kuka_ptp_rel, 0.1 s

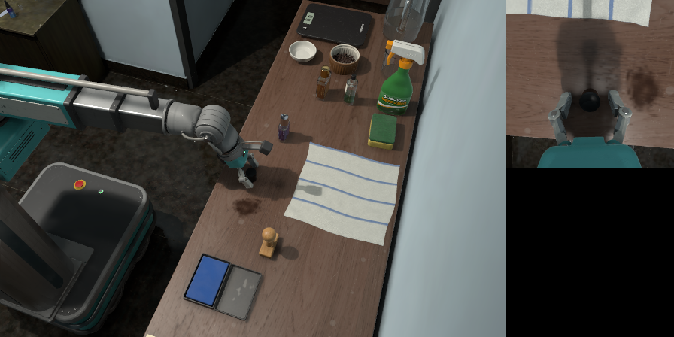R joints 84 84 88 0 -64 -1, 130 -732 18, 5 -43 -90, -99 -12 0, 53. Torso joints 494. Camera -450 -972 953, 53 21 -82, 34 -94 -3

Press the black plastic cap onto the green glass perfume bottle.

; hold
